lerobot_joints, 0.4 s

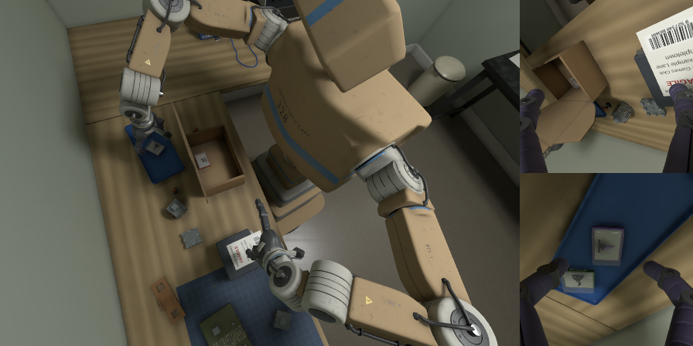R joints 119 15 -130 81 -67 22 121, 487 -262 80, 8 -15 -99, 85 53 -1, 78, tips 0 -48 146, 0 47 147. L joints 122 55 -109 116 -52 36 40, 352 184 173, -8 -60 -80, 55 64 -53, 126, tips 0 75 146, 0 -74 147. Torso joints 421. Base. Camera 440 237 828, -27 -26 -93, -85 52 10
{"right_j1.pos": 118.8, "right_j2.pos": 14.8, "right_j3.pos": -129.9, "right_j4.pos": 81.0, "right_j5.pos": -67.2, "right_j6.pos": 21.6, "right_j7.pos": 120.7, "right_grip.pos": 62, "right_thumb_x.pos": 0.0, "right_thumb_y.pos": -47.8, "right_thumb_z.pos": 145.8, "right_index_x.pos": 0.0, "right_index_y.pos": 47.0, "right_index_z.pos": 146.5, "left_j1.pos": 121.9, "left_j2.pos": 54.8, "left_j3.pos": -109.2, "left_j4.pos": 115.5, "left_j5.pos": -51.9, "left_j6.pos": 36.4, "left_j7.pos": 40.1, "left_grip.pos": 100, "left_thumb_x.pos": 0.0, "left_thumb_y.pos": 74.6, "left_thumb_z.pos": 146.0, "left_index_x.pos": 0.0, "left_index_y.pos": -74.1, "left_index_z.pos": 146.5, "t1.pos": 420.6, "forward.pos": 0.0, "left.pos": 0.0, "turn_left.pos": 0.0}

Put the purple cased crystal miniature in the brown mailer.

{"right_j1.pos": 117.7, "right_j2.pos": 14.6, "right_j3.pos": -129.6, "right_j4.pos": 81.3, "right_j5.pos": -66.6, "right_j6.pos": 20.3, "right_j7.pos": 121.4, "right_grip.pos": 62, "right_thumb_x.pos": 0.0, "right_thumb_y.pos": -48.4, "right_thumb_z.pos": 145.8, "right_index_x.pos": 0.0, "right_index_y.pos": 48.1, "right_index_z.pos": 146.2, "left_j1.pos": 121.8, "left_j2.pos": 54.8, "left_j3.pos": -109.2, "left_j4.pos": 115.4, "left_j5.pos": -51.8, "left_j6.pos": 36.4, "left_j7.pos": 40.0, "left_grip.pos": 100, "left_thumb_x.pos": 0.0, "left_thumb_y.pos": 74.6, "left_thumb_z.pos": 146.0, "left_index_x.pos": 0.0, "left_index_y.pos": -74.0, "left_index_z.pos": 146.5, "t1.pos": 420.6, "forward.pos": 0.0, "left.pos": 0.0, "turn_left.pos": 0.0}
